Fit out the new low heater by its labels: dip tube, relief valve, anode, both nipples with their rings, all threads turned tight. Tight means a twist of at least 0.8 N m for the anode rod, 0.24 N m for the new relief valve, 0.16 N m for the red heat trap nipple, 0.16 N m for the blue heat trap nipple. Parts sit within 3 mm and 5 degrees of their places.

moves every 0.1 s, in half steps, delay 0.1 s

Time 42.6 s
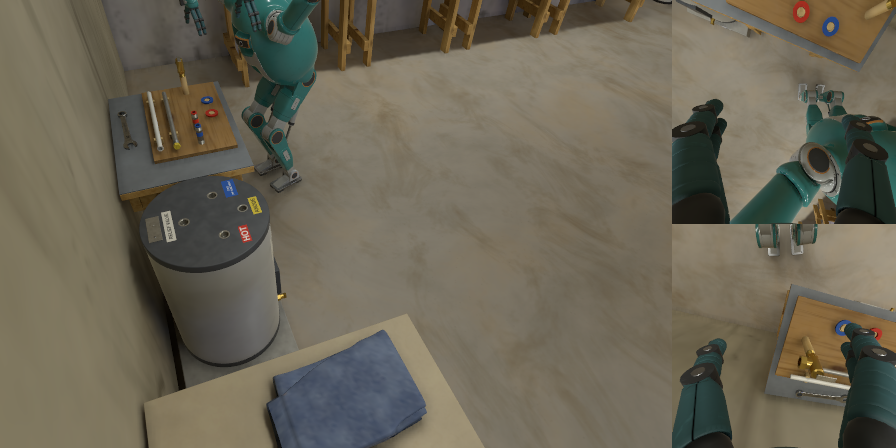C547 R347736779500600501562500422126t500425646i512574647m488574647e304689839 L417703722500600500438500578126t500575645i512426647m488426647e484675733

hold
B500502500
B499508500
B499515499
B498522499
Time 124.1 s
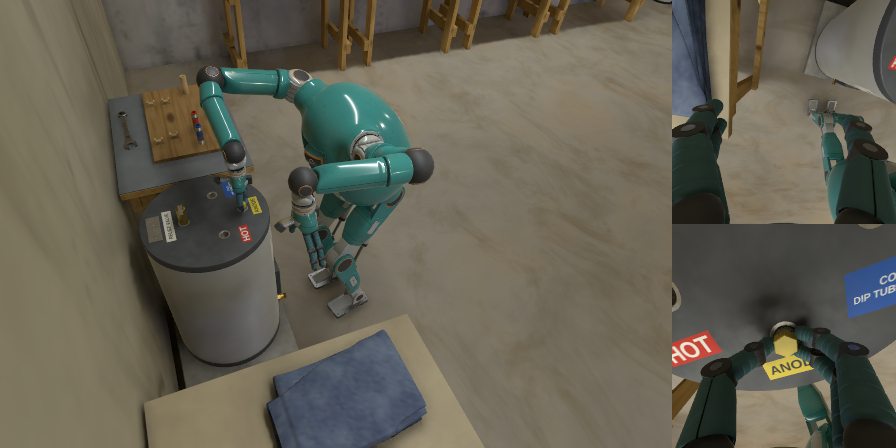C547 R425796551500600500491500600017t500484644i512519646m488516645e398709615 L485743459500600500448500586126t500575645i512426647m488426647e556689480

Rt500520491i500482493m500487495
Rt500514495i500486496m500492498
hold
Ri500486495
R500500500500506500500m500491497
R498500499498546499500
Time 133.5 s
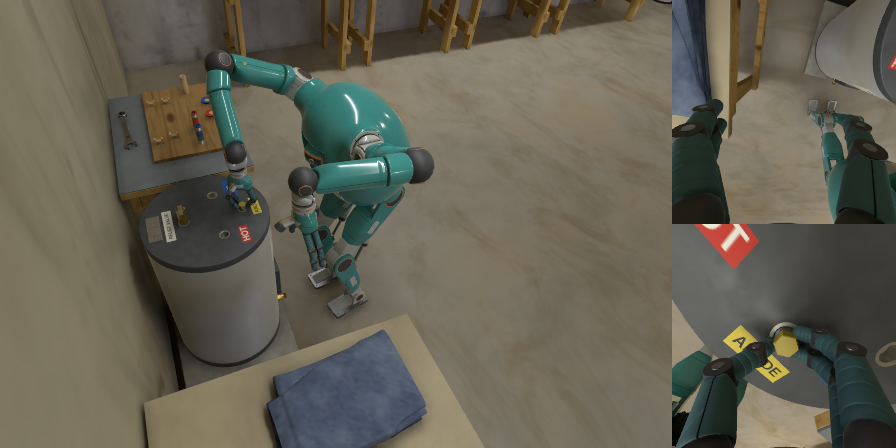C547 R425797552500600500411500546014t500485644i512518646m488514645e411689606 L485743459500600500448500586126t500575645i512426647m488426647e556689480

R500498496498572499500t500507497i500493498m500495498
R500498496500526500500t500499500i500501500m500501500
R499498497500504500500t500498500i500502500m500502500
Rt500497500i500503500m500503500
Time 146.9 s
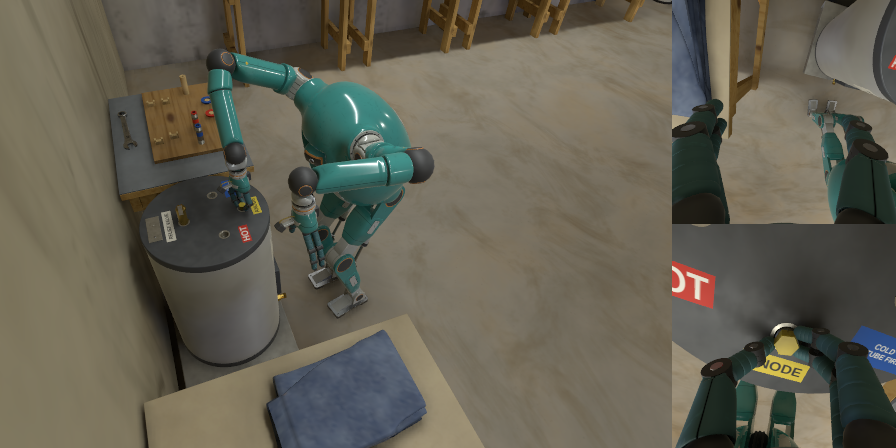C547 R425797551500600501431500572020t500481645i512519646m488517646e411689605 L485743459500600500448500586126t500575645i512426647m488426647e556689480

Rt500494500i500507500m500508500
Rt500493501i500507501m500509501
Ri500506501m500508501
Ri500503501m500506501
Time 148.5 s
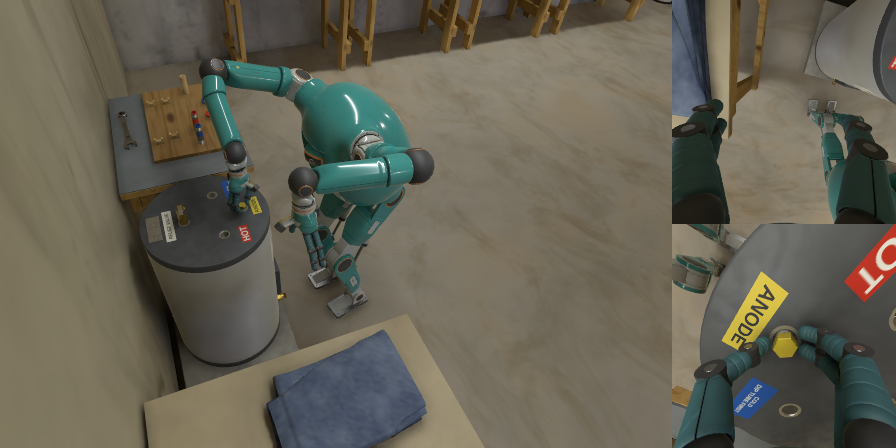C547 R425797552500600500472500404032t500475645i512524646m488524647e401702613 L485743459500600500448500586126t500575645i512426647m488426647e556689480

R498502499500386500500
R498502499500386500500e492518503
R497504501501384503500
R498504499499384502500e495514502
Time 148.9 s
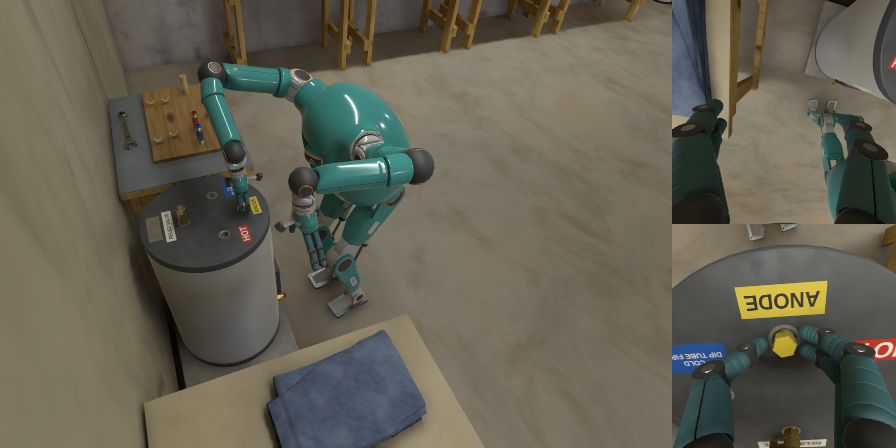C547 R424797552499600500564500423035t500473646i512524646m488525647e399705614 L485743459500600500448500586126t500575645i512426647m488426647e556689480

R498502499500384500500
R499502497500384500500
R499502497500384500500t500500501e495514502
R501502498502386501500t500501500
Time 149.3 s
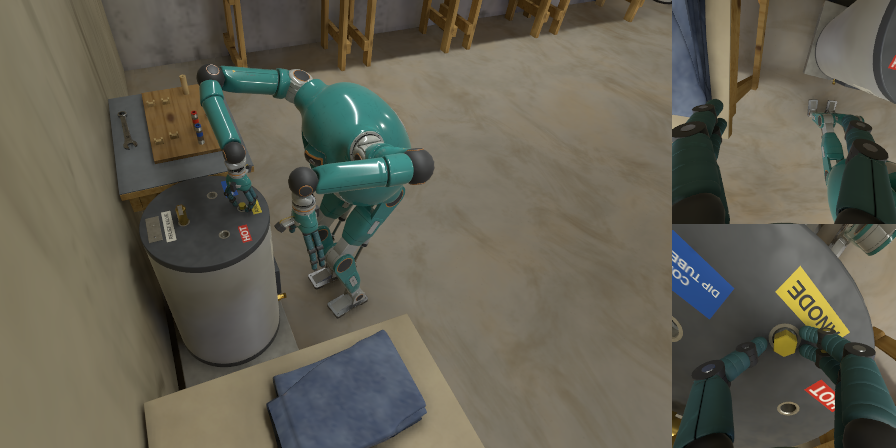C547 R424797552500600500600500500035t500472646i512524646m488525646e398708615 L485743459500600500448500586126t500575645i512426647m488426647e556689480

R501504496502386501500e496514499
R501504498500386500500
R501502498500386500500t500508499i500493500m500493500e495510502
R502502501502384501500t500513500i500489501m500489501
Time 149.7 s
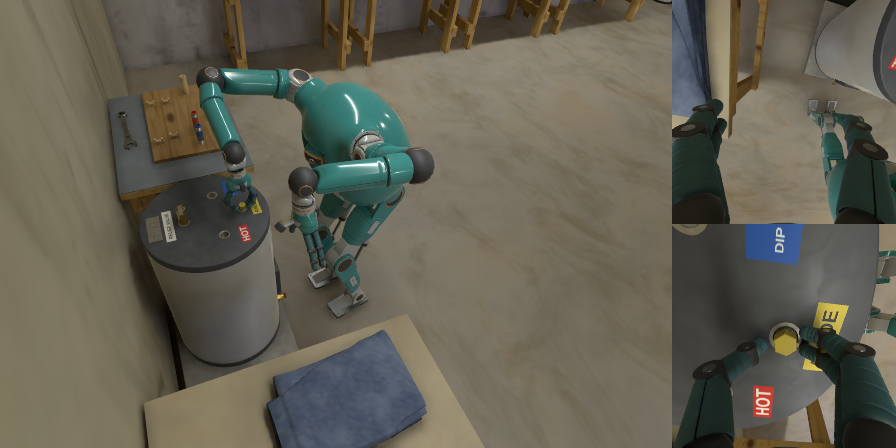C547 R424797551500600500565500576032t500475646i512524646m488523646e397711615 L485743459500600500448500586126t500575645i512426647m488426647e556689480

R502502501502408501500i500489501m500489501
R498504499500454500500t500504498i500497499m500498499
R496506499t500502497i500497497m500500498
Rt500503497i500496497m500501498
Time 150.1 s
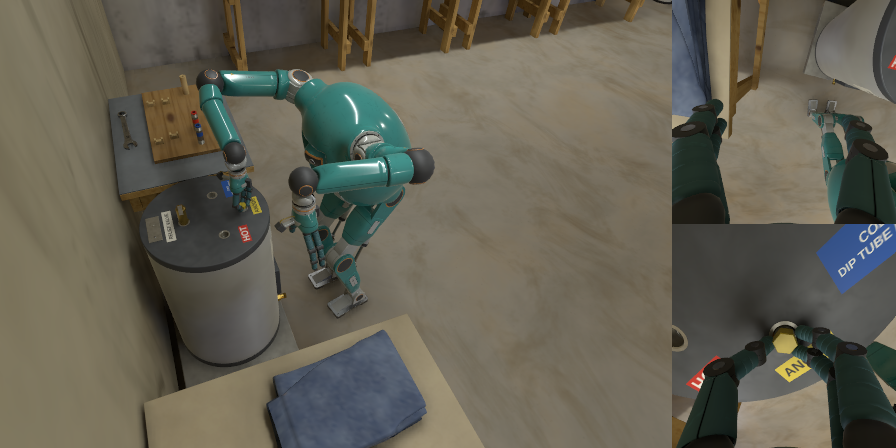C547 R425797551500600501527499596020t500481645i512521647m488516646e397713615 L485743459500600500448500586126t500575645i512426647m488426647e556689480

Rt500504498i500495498
R498502499497522501500t500505498m500499499e502490501
R497502501497568501500i500493498m500498499
R497502501498604499500t500506498e503488499
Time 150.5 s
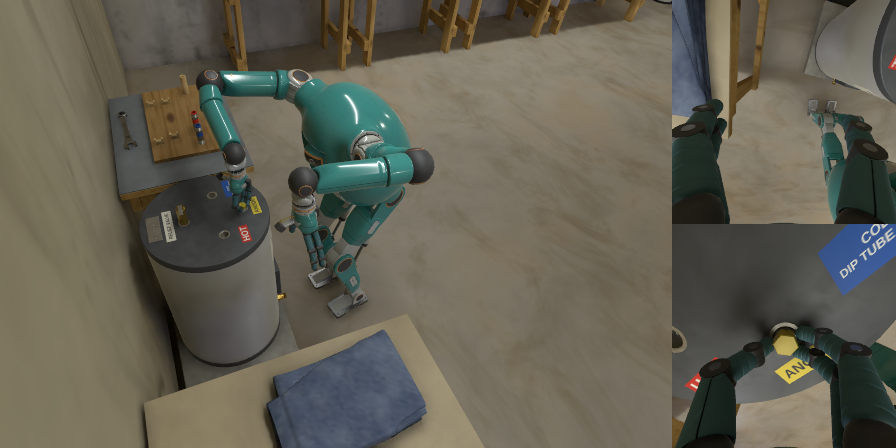C547 R424797551500600500548500588019t500482644i512521646m488516645e397712615 L485743459500600500448500586126t500575645i512426647m488426647e556689480

R500502500498616499500t500509497i500491498m500496499
R500502500498618499500i500491498m500495499e505486498
R499500502499618497500t500510496m500493498
R500500504499618497500t500511496i500493499m500493498
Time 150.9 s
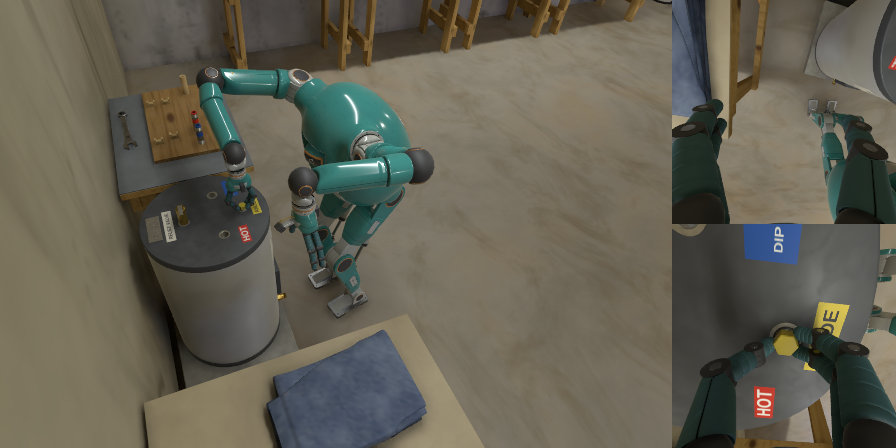C547 R424797551500600500595500530016t500483644i512517645m488515645e398709615 L485743459500600500448500586126t500575645i512426647m488426647e556689480

R501502503500618500500t500512495i500492498m500493498e506484496
R503502503500616500500t500513495i500491498m500492498
R503502503500616500500t500514494m500492497e509480495
R503502503499618497500t500515494i500490497m500491497
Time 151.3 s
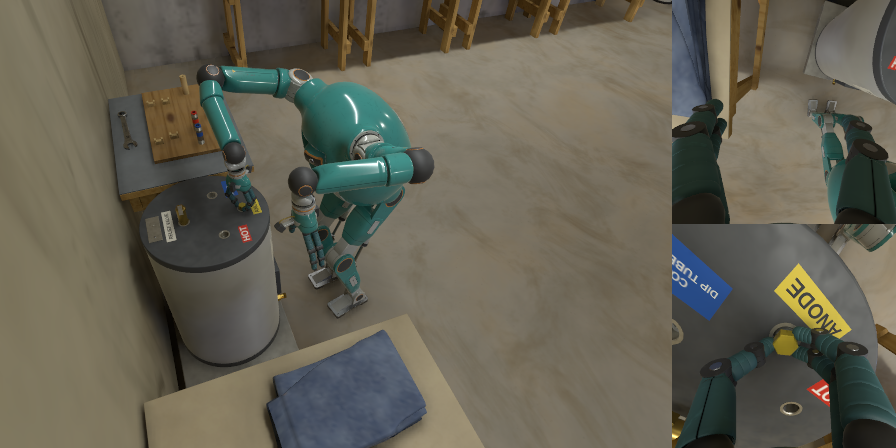C547 R424797552499600500577500436016t500483644i512517645m488514645e399706614 L485743459500600500448500586126t500575645i512426647m488426647e556689480

R506502502499616497500t500516493i500489497m500490496
R506502502500616500500e510480491
R506502500500616500500t500518493i500488496m500489496
R506502500500614500500e511484487
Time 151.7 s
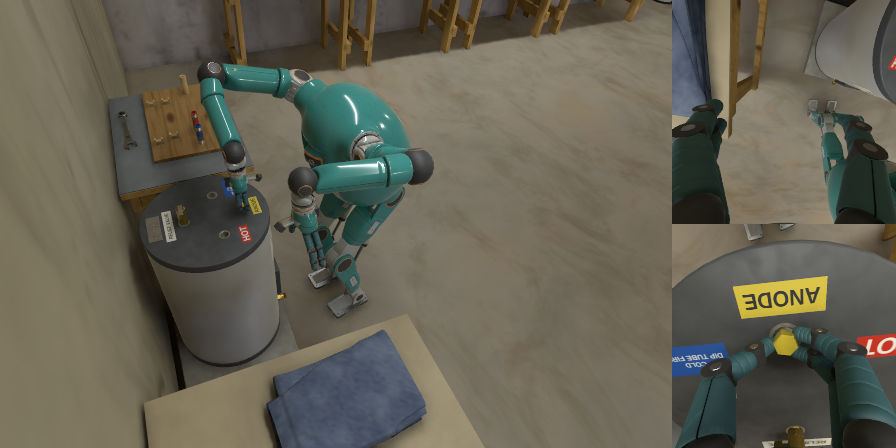C547 R424797552499600500499500400015t500483644i512517645m488514645e401702613 L485743459500600500448500586126t500575645i512426647m488426647e556689480

R507502498499616497500t500519492i500487496m500488495e513480490
R505502498498618499500t500519491i500486495m500487494
R506502496498616499500
R504502495498594499500t500521490i500484494m500485494e513482488
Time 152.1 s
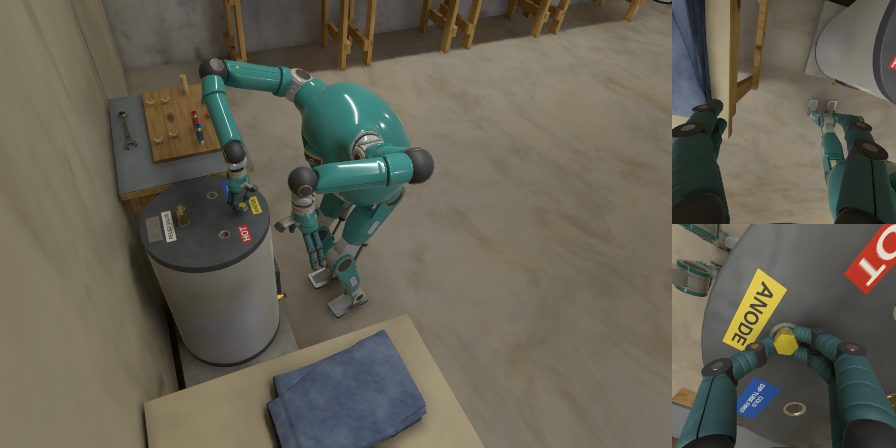C547 R424797552500600500430500429015t500484644i512517645m488515645e403699612 L485743459500600500448500586126t500575645i512426647m488426647e556689480

R504502495498548499500
Rt500522489i500483494m500484493
R503502493500504500500
Rt500523489i500482493m500483492
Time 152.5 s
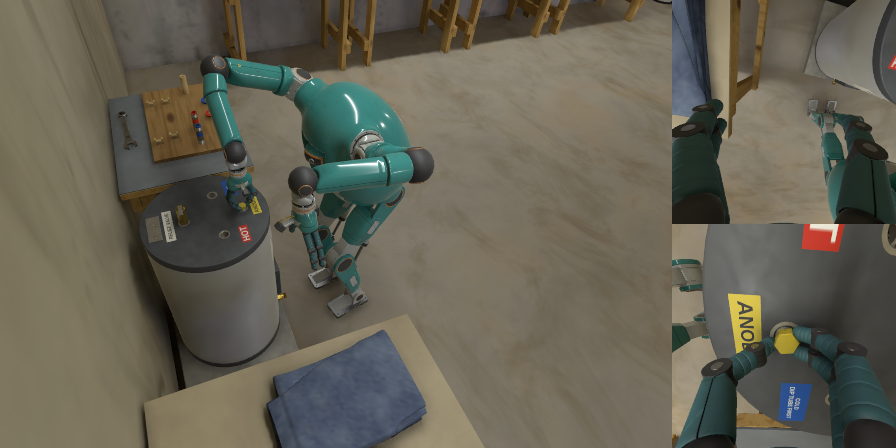C547 R425797552500600501412500453015t500484644i512517645m488515645e404697611 L485743459500600500448500586126t500575645i512426647m488426647e556689480

hold
Rt500513495i500490497m500490497
Rt500501500i500499500m500499500
Rt500499500i500501500m500501500
Rt500498500i500503500m500502500
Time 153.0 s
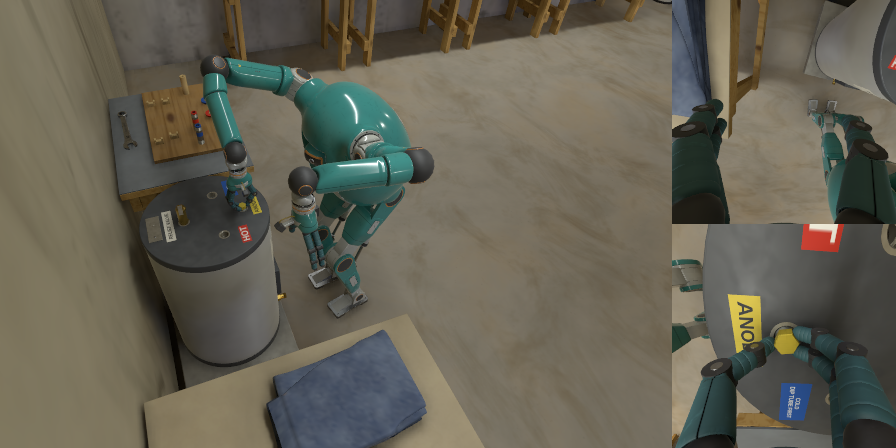C547 R425797552500600501411500454018t500482645i512518646m488517646e404697611 L485743459500600500448500586126t500575645i512426647m488426647e556689480

Rt500497500i500504500m500503500
Rt500493500i500508500m500508500
Rt500490501i500509501m500510501
Rt500489501i500510501m500511501
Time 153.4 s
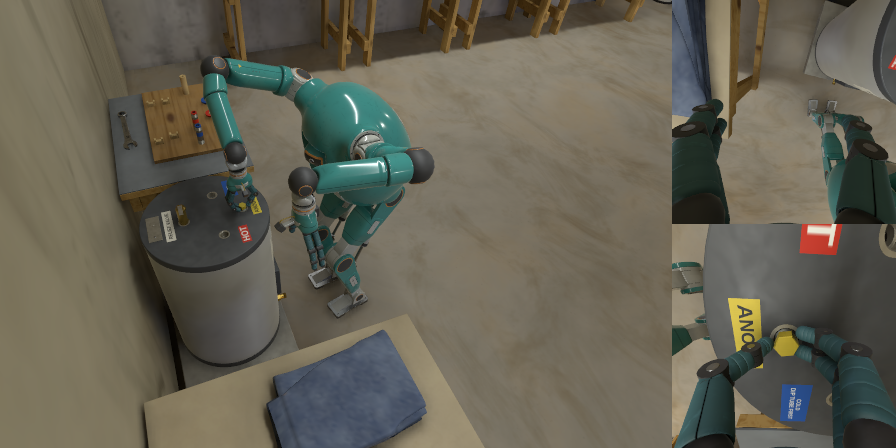C547 R425797552500600500411500455029t500477644i512524646m488522646e405697610 L485743459500600500448500586126t500575645i512426647m488426647e556689480

Rt500490501i500506501m500509501
Rt500492501i500505501
R500502500t500496501i500502501m500503501
R500496500t500504500i500498500m500497500
